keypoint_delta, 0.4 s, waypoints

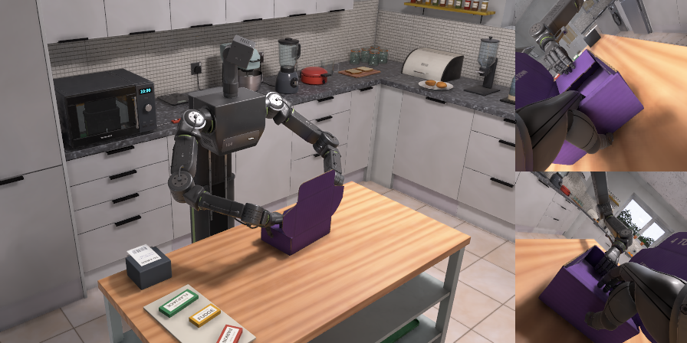R 84 1037 1686, 21 95 23, 67 -31 68, 44, tips 13 12 104, 18 68 105, 3 69 105, -10 67 102, -23 69 92. L 238 1095 1843, -4 100 -3, 70 5 71, 18, tips 13 -24 103, 17 -53 103, 3 -57 104, -10 -56 102, -23 -58 91. Base. Camera 1107, 1 42 91, 100 -1 0

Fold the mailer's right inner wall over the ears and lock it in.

R529531531446491443443533442t500500500i499498500m500500500r500500500l500501500 L500501500502500502496499496t499500500i500497501m500500501r500503500l500503500 B500500500
